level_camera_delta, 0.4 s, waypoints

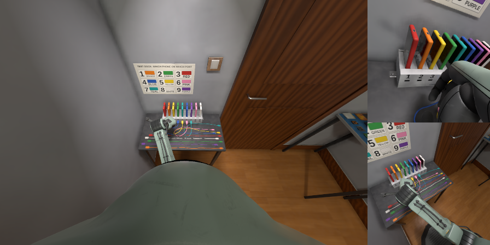R -133 787 508, -21 97 10, 58 5 81, 11, tips 22 35 129, 23 78 131, 8 53 89, -14 49 80. Base. Camera 1644, 0 82 58, 100 0 0

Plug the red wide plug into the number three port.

R454504482499443502499t500500500i500500500m500500500r500500500 B500500500
